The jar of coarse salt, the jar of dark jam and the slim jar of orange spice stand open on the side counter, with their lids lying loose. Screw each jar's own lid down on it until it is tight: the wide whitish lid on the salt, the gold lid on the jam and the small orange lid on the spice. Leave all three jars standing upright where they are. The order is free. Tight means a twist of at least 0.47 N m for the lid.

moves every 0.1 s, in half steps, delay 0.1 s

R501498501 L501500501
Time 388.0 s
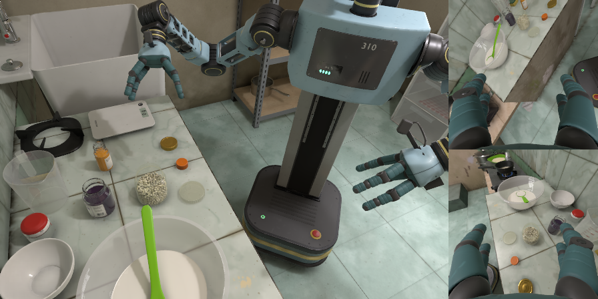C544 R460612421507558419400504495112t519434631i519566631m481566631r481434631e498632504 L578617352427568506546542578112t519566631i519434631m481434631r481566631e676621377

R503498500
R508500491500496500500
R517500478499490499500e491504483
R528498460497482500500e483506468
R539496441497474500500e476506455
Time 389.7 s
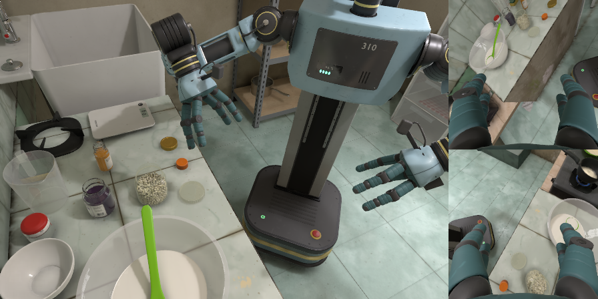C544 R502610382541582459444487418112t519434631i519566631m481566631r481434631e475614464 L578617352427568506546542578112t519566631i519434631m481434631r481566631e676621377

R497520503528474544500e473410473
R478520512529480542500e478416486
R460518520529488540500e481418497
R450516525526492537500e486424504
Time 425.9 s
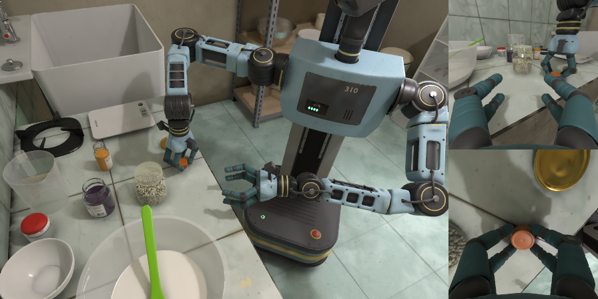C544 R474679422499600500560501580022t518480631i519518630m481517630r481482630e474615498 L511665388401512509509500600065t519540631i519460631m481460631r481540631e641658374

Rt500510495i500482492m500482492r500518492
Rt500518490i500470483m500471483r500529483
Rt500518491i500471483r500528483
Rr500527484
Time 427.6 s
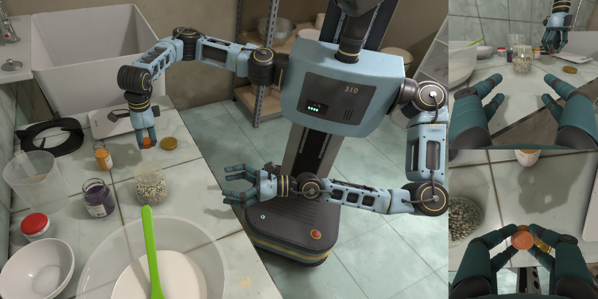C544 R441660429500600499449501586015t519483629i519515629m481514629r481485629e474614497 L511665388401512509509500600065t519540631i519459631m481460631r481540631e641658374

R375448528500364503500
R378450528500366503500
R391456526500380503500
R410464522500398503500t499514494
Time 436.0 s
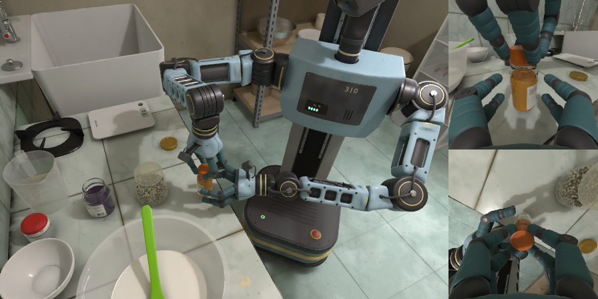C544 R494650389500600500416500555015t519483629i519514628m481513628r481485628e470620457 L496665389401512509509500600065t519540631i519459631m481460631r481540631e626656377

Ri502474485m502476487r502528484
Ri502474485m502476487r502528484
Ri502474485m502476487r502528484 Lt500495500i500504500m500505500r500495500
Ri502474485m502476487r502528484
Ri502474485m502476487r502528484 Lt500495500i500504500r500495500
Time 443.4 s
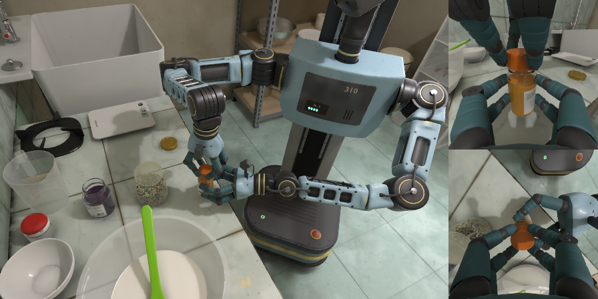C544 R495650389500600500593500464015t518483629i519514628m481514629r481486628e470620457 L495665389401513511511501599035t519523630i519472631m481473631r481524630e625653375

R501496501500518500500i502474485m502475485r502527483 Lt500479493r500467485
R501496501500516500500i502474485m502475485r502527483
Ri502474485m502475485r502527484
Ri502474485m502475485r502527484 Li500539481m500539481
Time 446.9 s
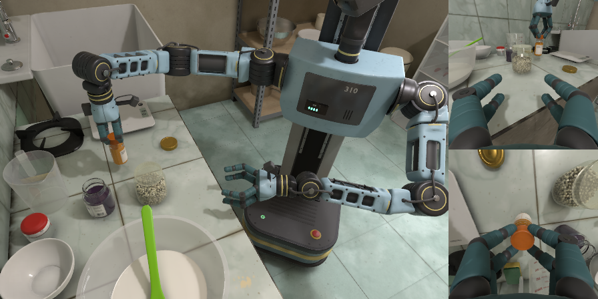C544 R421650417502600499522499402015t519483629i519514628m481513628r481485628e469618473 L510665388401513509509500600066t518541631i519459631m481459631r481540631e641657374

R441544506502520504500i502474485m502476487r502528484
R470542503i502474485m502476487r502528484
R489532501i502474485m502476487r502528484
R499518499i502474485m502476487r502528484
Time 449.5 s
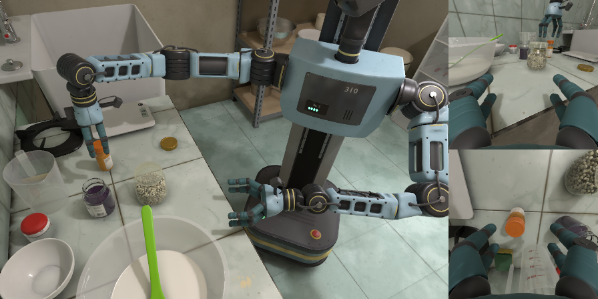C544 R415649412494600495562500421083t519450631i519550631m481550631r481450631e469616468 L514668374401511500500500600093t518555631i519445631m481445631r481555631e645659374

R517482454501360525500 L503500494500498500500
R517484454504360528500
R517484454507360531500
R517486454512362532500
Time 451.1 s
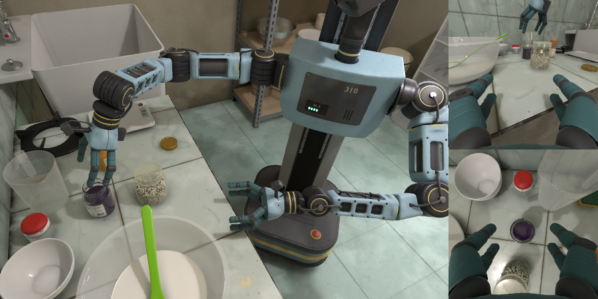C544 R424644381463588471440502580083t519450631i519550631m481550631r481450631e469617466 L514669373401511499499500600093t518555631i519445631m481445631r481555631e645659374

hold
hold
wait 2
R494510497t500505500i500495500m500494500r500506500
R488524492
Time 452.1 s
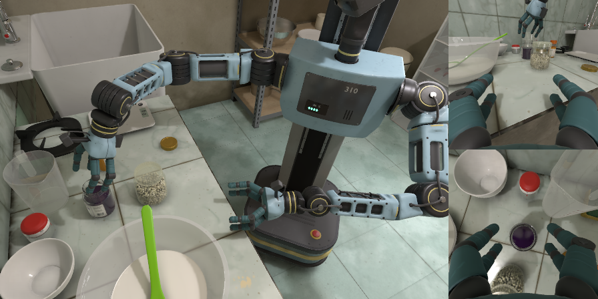C544 R421650378463588470437500578071t519456631i519543631m481543631r481457631e469619464 L514669373401512499499500600093t518555631i519445631m481445631r481555631e645659374

R490528491t500499500i500502500m500502500r500497500
Ri500507500m500507500
hold
hold
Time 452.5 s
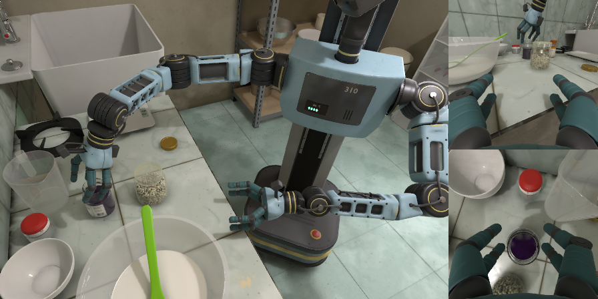C544 R419655377463588470437500578068t519457631i519542631m481542631r481458631e469620462 L514669373401512499499500600093t518555631i519445631m481445631r481555631e645659374

hold
hold
Rt500512500i500488500m500488500r500512500
hold
Rt500511500i500489500m500488500r500512500
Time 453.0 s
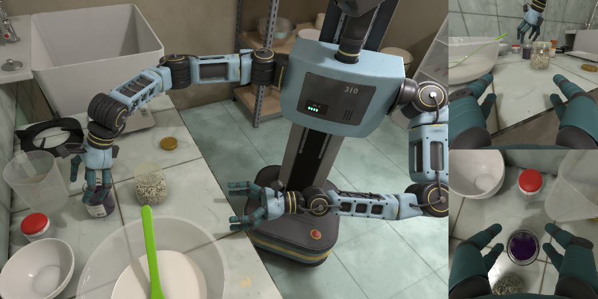C544 R419655377463588470437500578054t519465631i519536631m481536631r481464631e469620462 L514669373401511499499500600093t518555631i519445631m481445631r481555631e645659374

Rt500511500i500488500m500488500r500512500
Rt500502499i500496499m500496499r500505499
R501498501t500508497i500486496m500484496r500517496
Rt500514494i500476491m500471490r500530490
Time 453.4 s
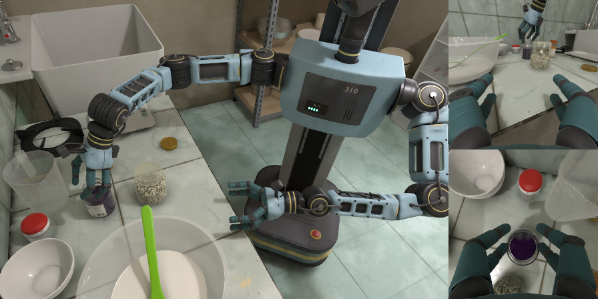C544 R419655377463588470437500578037t519473630i519526630m481532631r481467631e469620462 L514669373401511499499500600093t518555631i519445631m481445631r481555631e645659374

Rt500520493i500470487m500463486r500538486
Rt500514495i500478490m500464486
Rt500505498i500491496m500465486r500536486
Rt500497502i500504503m500470490r500531490
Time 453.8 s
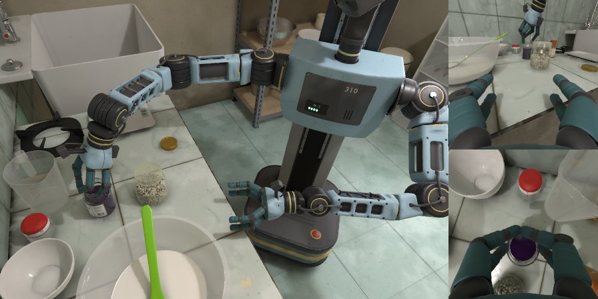C544 R418655377463588470437500578000t519490625i519502621m481531631r481468631e469620462 L514669373401511499499500600093t518555631i519445631m481445631r481555631e645659374

Rt500492503i500512506m500479494r500522494
Rt500486505i500520508m500489498r500512498
R504494501t500492503i500511505m500483496r500518496
Rt500501500i500501500m500478494r500523494
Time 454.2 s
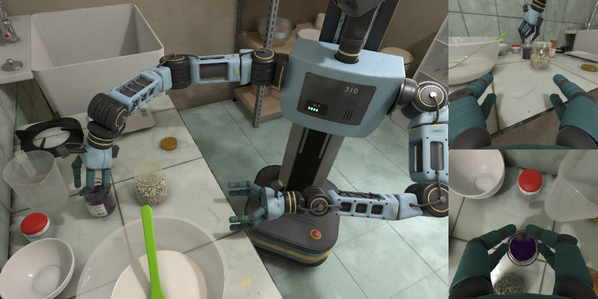C544 R419655377463588470437500578022t519478629i519517628m481532631r481467631e469620462 L514669373401511499499500600093t518555631i519445631m481445631r481555631e645659374

R503494503t500511496i500485493m500468489r500533489
Rt500513495i500482491m500465487r500536487 L503498503
Rt500508497i500488494m500466488r500535488
Rt500499500i500499500m500470490r500531490
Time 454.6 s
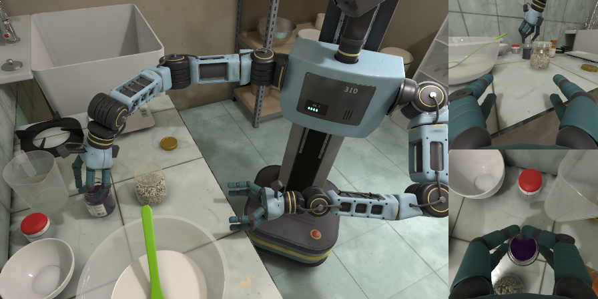C544 R418655377463588470437500578000t519490625i519503622m481531631r481468631e469620463 L514669373401512499499500600093t518555631i519445631m481445631r481555631e645659374

Rt500487506i500521509m500492500r500509500
R504490501m500490500r500511500
R506472503m500488500r500513500
R509448502m500486499r500515499
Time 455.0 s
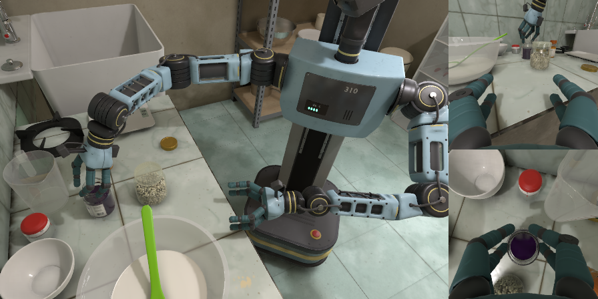C544 R419654377463588470437500578027t519477631i519520630m481533632r481468632e469619463 L514669373401512499499500600093t518555631i519445631m481445631r481555631e645659374

R521418500m500484498r500516498
R540396498m500482497r500518497
R556384497m500480496r500519496
R569378498m500479495r500520495
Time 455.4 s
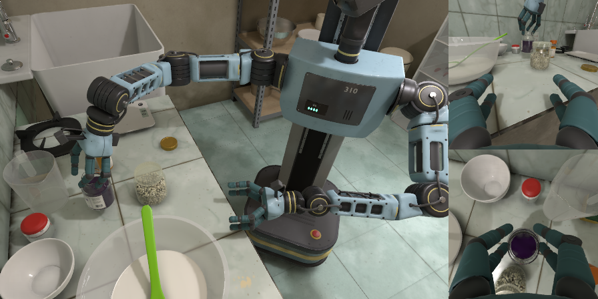C544 R423640376463588470437501578030t519477631i519523631m481532633r481468633e469616461 L514669373401511499499500600093t518555631i519445631m481445631r481555631e645659374

R581382497m500477494r500522494
R593390495m500476494r500523493
R609408493m500474493r500524493e509468475
R620428492m500473492r500526492e509470475
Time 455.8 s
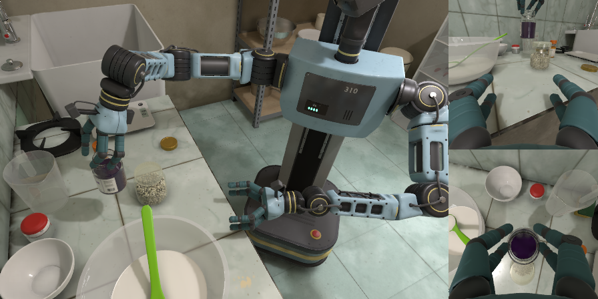C544 R437622375463588470438501578030t519477631i519523631m481532633r481469633e470611458 L514669373401511499499500600093t518555631i519445631m481445631r481555631e645659374

R631454492m500471491r500527491
R638476493m500470490r500528490
R640502491m500469489r500530489
R637522491m500468488r500531489
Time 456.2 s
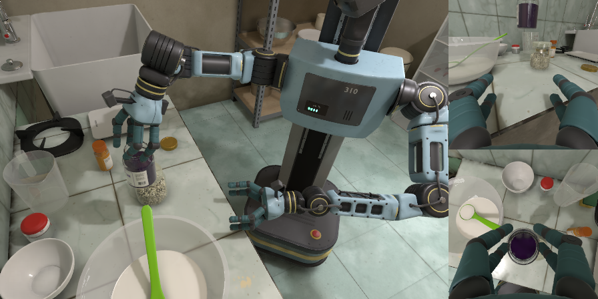C544 R459617374462587470438500578030t519477631i519523631m481531633r481468632e471608455 L514669373401511499499500600093t518555631i519445631m481445631r481555631e645659374

R628548492m500467488r500532488
R619570494m500466487r500534488
R603592496m500465486r500535487
R589606497m500463485r500537486
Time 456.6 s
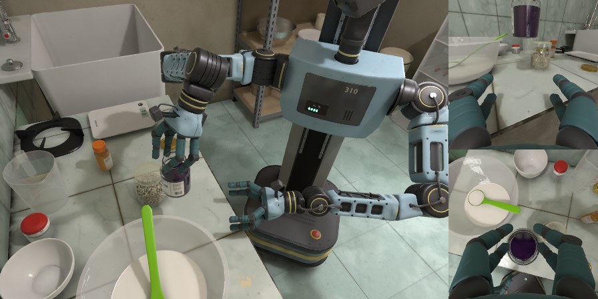C544 R478627372462587470438500578030t519477631i519523631m481531632r481468632e472611452 L514669373401512499499500600093t518555631i519445631m481445631r481555631e645659374

R578614497m500462485r500538485
R568612496m500461484r500539484
R551600497m500460483r500540483
R533582500r500541483
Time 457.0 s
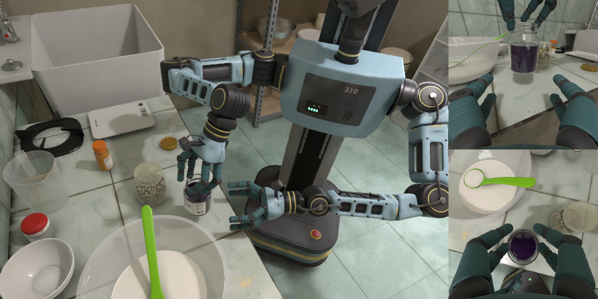C544 R489646371462588470438500578030t519477631i519523631m481531632r481468632e472618451 L514669373401512499499500600093t518555631i519445631m481445631r481555631e645659374

R517558502m500459482r500542482
R509538502m500458482r500543482
Rm500457481r500544481
Rm500456481r500545481
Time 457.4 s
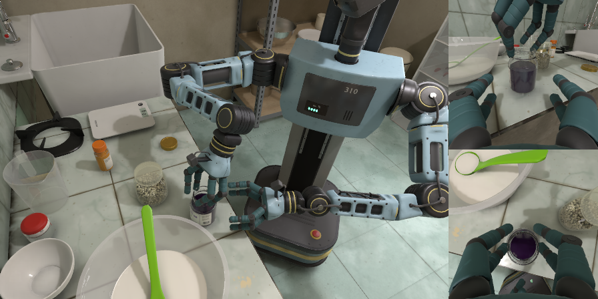C544 R491655371463588470438500578030t519477631i519523631m481531632r481468632e472621451 L514669373401512499499500600093t518555631i519445631m481445631r481555631e645659374

R503500503m500456480r500545480
hold
hold
Rt500486500i500514500m500467487r500534487
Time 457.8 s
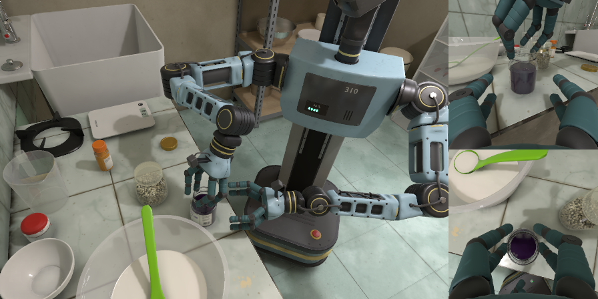C544 R491655371463588470437501578030t519477631i519523631m481531632r481468632e472621451 L514669373401511499499500600093t518555631i519445631m481445631r481555631e645659374

Rt500476500i500524500m500477493r500524493
Rm500480494r500521494
Rm500483495r500518495
Rm500486496r500515496
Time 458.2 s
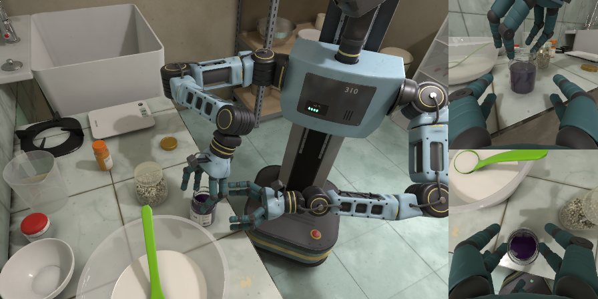C544 R491655371463588470437501578075t519454631i519545631m481532632r481468632e472621451 L514669373401511499499500600093t518555631i519445631m481445631r481555631e645659374

Rm500488497r500513497
Rm500491498r500510498
Rm500494498r500507498
Rm500497499r500504499
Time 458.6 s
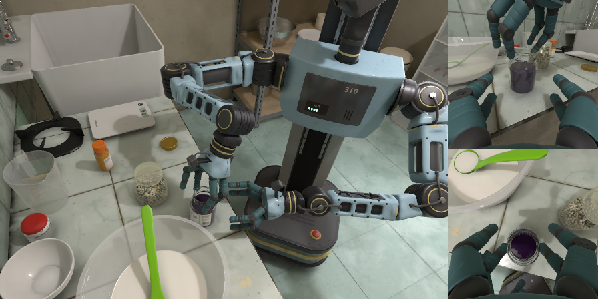C544 R491655371463588470437501578078t519453631i519547631m481533631r481468631e472621451 L514669373401511499499500600093t518555631i519445631m481445631r481555631e645659374

Rm500499500r500501500
Rm500502500r500498500
Rm500504500r500496500
Rm500506500r500494500
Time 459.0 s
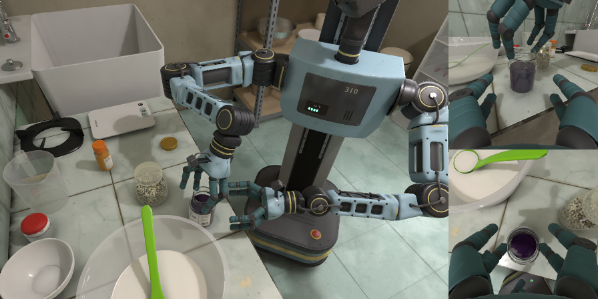C544 R491655371463588470437500578078t519453631i519547631m481535631r481465631e472621451 L514669373401511499499500600093t518555631i519445631m481445631r481555631e645659374

Rm500510500r500491500
Rm500510500r500490500
Rm500508500r500491500
Rm500505500
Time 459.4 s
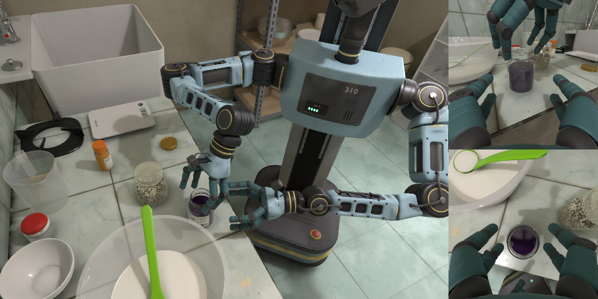C544 R491655371463588470437500578078t519453631i519547631m481545631r481456631e472621451 L514669373401511499499500600093t518555631i519445631m481445631r481555631e645659374

hold
R502484504
R501462511
R493456537500508494500
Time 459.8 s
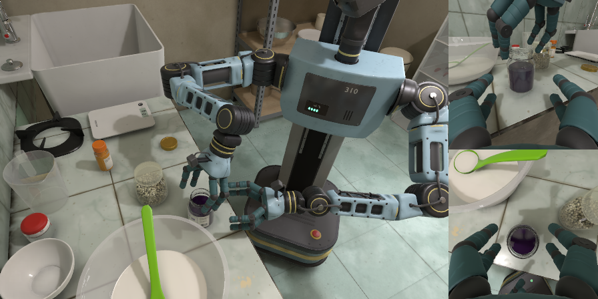C544 R491653372463588470437500578078t519453631i519547631m481547631r481453631e472620452 L514669373401511499499500600093t518555631i519445631m481445631r481555631e645659374

R483472576499522483500e482484565
R472494612501534474500
R466510633503540470500
R461520642504542469500
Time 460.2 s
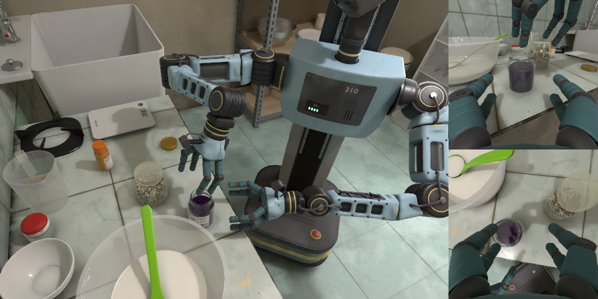C544 R487650387469592475450507586078t519453631i519547631m481547631r481453631e469618466 L514669373401511500500500600093t518555631i519445631m481445631r481555631e645659374

R459524644506544470500
R454528641507544471500
R448532639510546471500
R440534635511546473500
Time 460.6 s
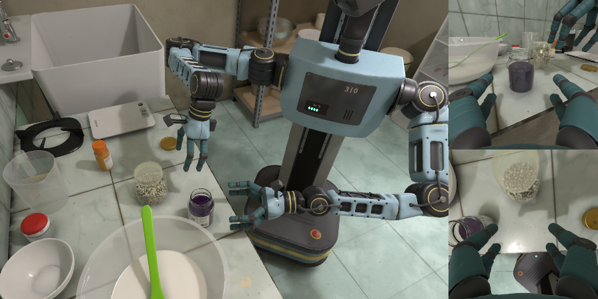C544 R480655410480597483475511596078t519453631i519547631m481547631r481453631e472616492 L514669373401511500500500600093t518555631i519445631m481445631r481555631e645659374

R433538631511546473500
R427540628511546475500e558490606
R427540626513546477500
R432538614513542479500
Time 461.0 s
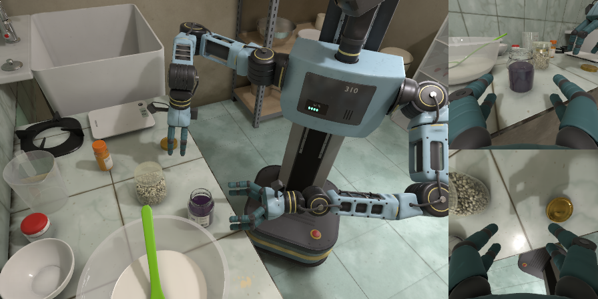C544 R468662432492599493502507600078t519453631i519547631m481547631r481453631e481613511 L514669373401511500500500600093t518555631i519445631m481445631r481555631e645659374

R441534598512536484500
R457524572509526490500
R475512542
R491504519504506498500
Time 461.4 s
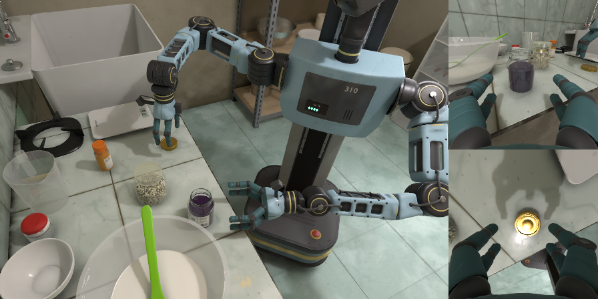C544 R460667445500600499519501598078t519453631i519547631m481547631r481453631e487612517 L514669373401511500499500600093t518555631i519445631m481445631r481555631e645659374

hold
hold
hold
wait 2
R504520501t500505500i500495500m500494500r500505500
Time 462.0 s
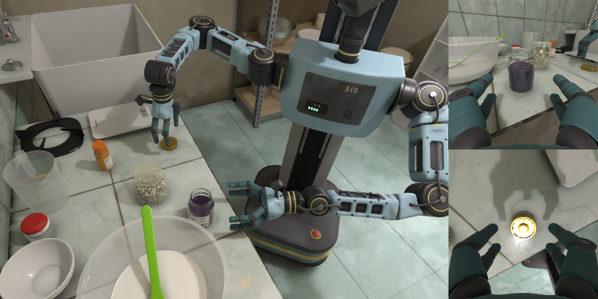C544 R460667446500600500520500598078t519453631i519547631m481547631r481453631e487612517 L514669373401511499499500600093t518555631i519445631m481445631r481555631e645659374

R506544500
R506562500t500505500m500495500r500505500
R504564501t500506500i500490500m500490500r500510500
R504546501t500501500i500499500m500499500r500501500
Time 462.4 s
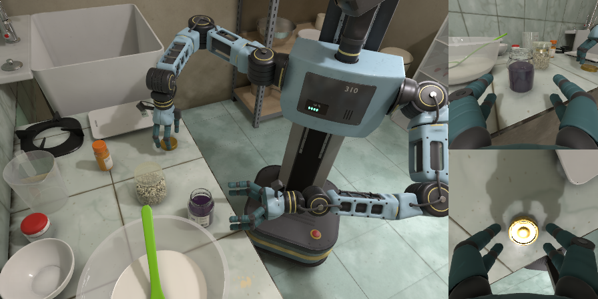C544 R460676446500600500520500598066t519459631i519541631m481541631r481459631e486611517 L514669373401512499499500600093t518555631i519445631m481445631r481555631e645659374

hold
Ri500503500r500497500
R501500501
hold
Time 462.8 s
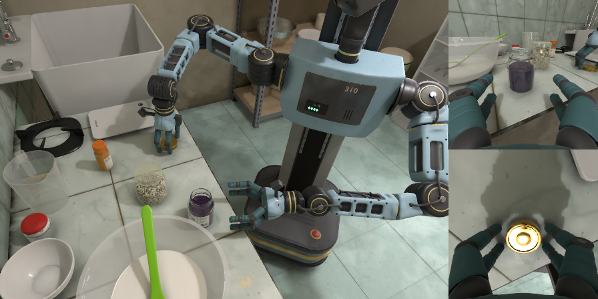C544 R460679446500600500520500598066t519459631i519541631m481541631r481459631e486611517 L514669373401511499499500600093t518555631i519445631m481445631r481555631e645659374

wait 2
Rt500506500i500494500m500494500r500506500
Rt500512500i500488500m500488500r500512500
Rt500512500i500488500m500488500r500512500
Rt500512500i500488500m500488500r500512500
Rt500502500i500495500m500499500r500505500
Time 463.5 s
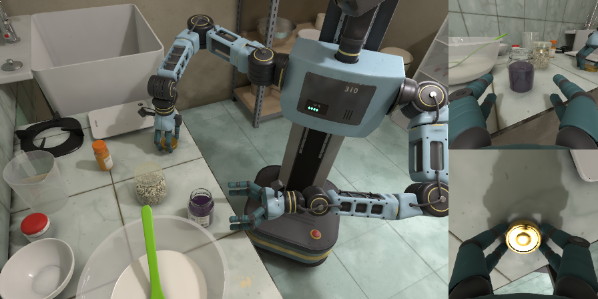C544 R460679446500600500520500598046t519469631i519532631m481532631r481468631e486611517 L514669373401511499499500600093t518555631i519445631m481445631r481555631e645659374

Rt500509498i500486497m500485497r500514497
Rt500518494i500472491m500470490r500528491
Rt500525491i500462485m500461484r500537485
Ri500463485
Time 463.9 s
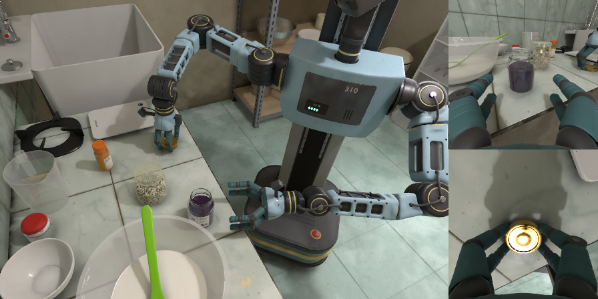C544 R460679446500600500520500598042t519472631i519530631m481531631r481470631e486611517 L514669373401511499499500600093t518555631i519445631m481445631r481555631e645659374

Rt500523492
hold
hold
R504472496500494500500
R508444485500482500500e494510495
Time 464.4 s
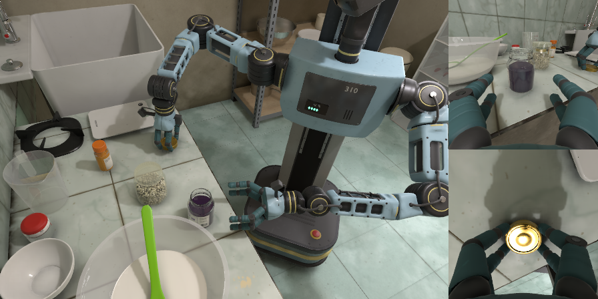C544 R460678445500600500519500598042t520472630i519530631m481530631r481471631e486611517 L514669373401512499499500600093t518555631i519445631m481445631r481555631e645659374

R521424459500444500500e479512476
R532418435500404500500e464516457
R542418414500374500500e450516430
R545420406500360500500
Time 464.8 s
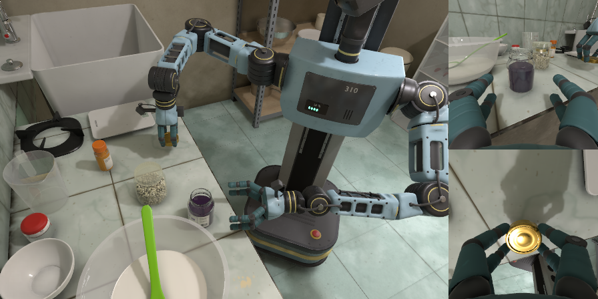C544 R464665436500600500475500597041t520472630i519530631m481530631r481471631e481614511 L514669373401511499499500600093t518555631i519445631m481445631r481555631e645659374

R546422401500356500500
R546428398500354500500
R541436394500354500500
R537448388500354500500
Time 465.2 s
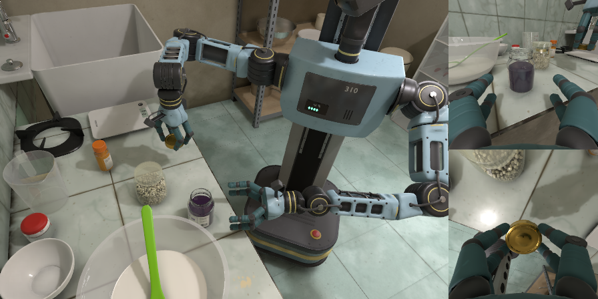C544 R471653420500600500412499547041t520472630i519530631m481530631r481471631e473616494 L514669373401512499499500600093t518555631i519445631m481445631r481555631e645659374

R531460382500356500500
R525472377500356500500e483506366 Le499498499
R519484374499356499500
R515492373499358499500
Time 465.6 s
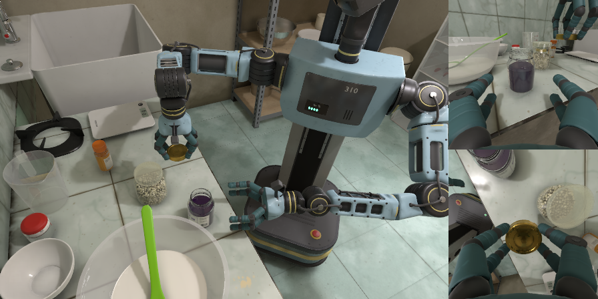C544 R475648400500600501406500467041t520472630i519530631m481530631r481471631e469617472 L514669373401512499499500600093t518555631i519445631m481445631r481555631e645659374

R512498382499368501500
R512500397499388501500
R508500432499424501500
R505500464
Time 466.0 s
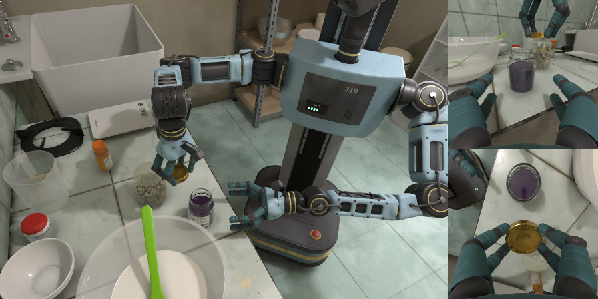C544 R476648382500600501446501416041t520472630i519530631m481530631r481471631e471617454 L514669373401512499499500600093t518555631i519445631m481445631r481555631e645659374

hold
hold
Rt499522493i501463485m501462484r501535486
R501500501499500501500
Ri501463485m501463484r501535486
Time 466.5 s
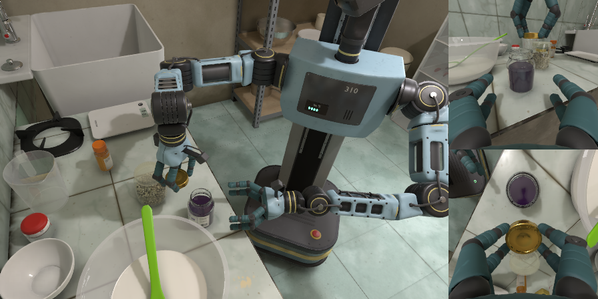C544 R476648380500600500452500412042t520472630i519530631m481530631r481471631e471617453 L514669373401511499499500600093t518555631i519445631m481445631r481555631e645659374

Ri501463485m501463484r501535486
Ri501463485m501463484r501535486
Ri501463485m501463485r501535486
Ri501463485m501463485r501535486
Ri501463485m501463485r501535486
Ri501463485m501463484r501535486
Ri502463485m502463484r502535486
R514498496496494502500i502463485m502463484r502535486 L493502499
R536500487492486503500i502463485m502463484r502535486 L474508496
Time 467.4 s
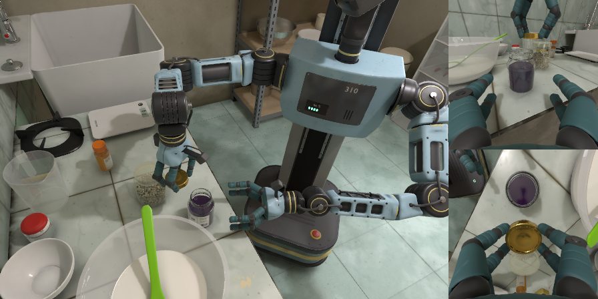C544 R476648380500600500452500412042t519472630i519530631m481530631r481471631e471617453 L514669373401511499499500600093t518555631i519445631m481445631r481555631e645659374

R558502477485478508500i502463485m502463484r502535486 L456512492
R575504471481470510500i502463485m502463484r502535486 L444514490
R576508472481470510500i502463485m502463484r502535486 L440510492499500499500
R567514477483474509500i502463485m502463484r502535486 L437506495
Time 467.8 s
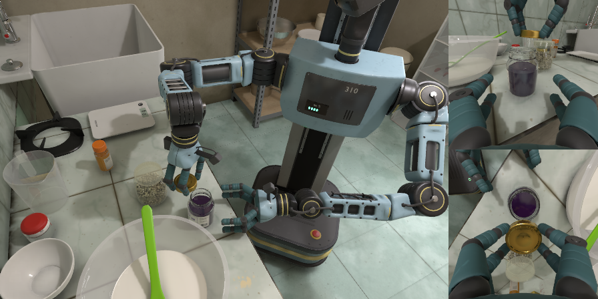C544 R485649376495600491464490407042t519472630i519530631m481530631r481471631e472618451 L506671372401511500500500600093t518555631i519445631m481445631r481555631e636658375

R549516485489482506500i502463485m502463484r502535486 L435502498
R529518491i502463485m502463484r502535486 L436500499
R514516496i502463485m502463484r502535486 L449498500
R504512498499498501500i502463485m502463484r502535486 L470498500
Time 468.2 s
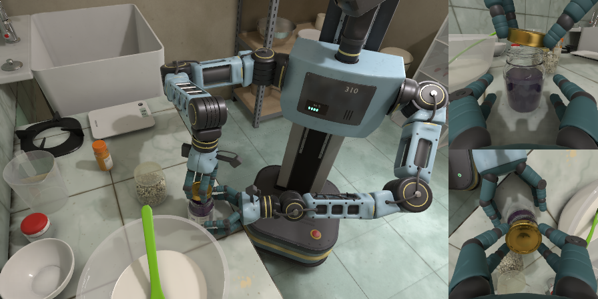C544 R493652373493599485473484405042t519472630i519530631m481530631r481471631e472619451 L496672371401512500500500600093t518555631i519445631m481445631r481555631e625655376

R500508497i502463485m502463484r502535486
R498504493i502463485m502463484r502535486 L499496501
R500502492501500499500i502463484m502463484r502535486
R498504493506500497500i502463484m502463484r502535486
